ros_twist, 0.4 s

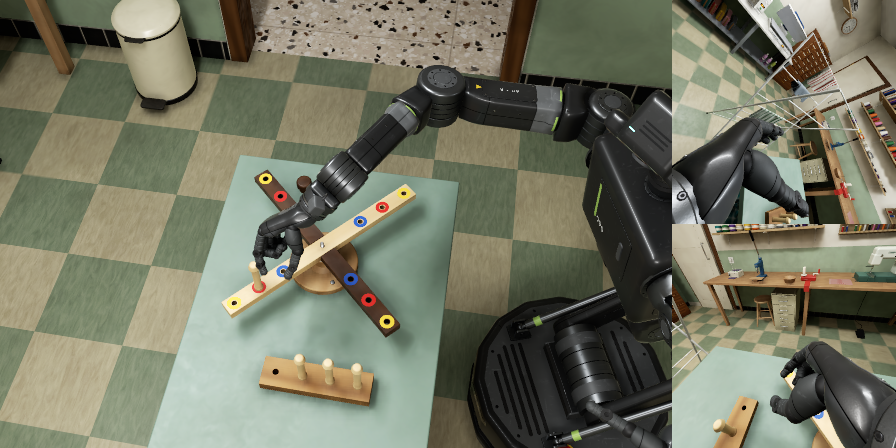R 728 -38 213, 22 57 -79, 92 -39 -3, 18, tips 15 24 124, 15 70 126, 7 43 74, -10 40 66, -21 39 60. L 330 421 377, 88 -46 -6, -42 -84 34, 96, tips 15 12 123, 21 -106 124, 4 -106 125, -13 -107 122, -28 -104 102. Base. Camera 686 693 1464, -6 -54 -84, -99 16 -4

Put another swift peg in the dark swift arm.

right_twist: {linear: {x: -0.060, y: 0.154, z: -0.123}, angular: {x: -0.02, y: -0.06, z: 0.25}}
right_gripper: {position: 0.017}
right_thumb: {thumb_x: 0.000, thumb_y: 0.000, thumb_z: 0.000}
right_index: {index_x: 0.000, index_y: 0.000, index_z: 0.000}
right_middle: {middle_x: 0.000, middle_y: 0.000, middle_z: 0.000}
right_ring: {ring_x: 0.000, ring_y: 0.000, ring_z: 0.003}
right_little: {little_x: 0.000, little_y: 0.000, little_z: 0.000}
left_twist: {linear: {x: -0.001, y: 0.001, z: 0.000}, angular: {x: 0.00, y: 0.00, z: 0.00}}
left_gripper: {position: 0.096}
left_thumb: {thumb_x: 0.000, thumb_y: 0.000, thumb_z: 0.000}
left_index: {index_x: 0.000, index_y: 0.000, index_z: 0.000}
left_middle: {middle_x: 0.000, middle_y: 0.000, middle_z: 0.000}
left_ring: {ring_x: 0.000, ring_y: 0.000, ring_z: 0.000}
left_little: {little_x: 0.000, little_y: 0.000, little_z: 0.000}
cmd_vel: {linear: {x: 0.000, y: 0.000}, angular: {z: 0.000}}
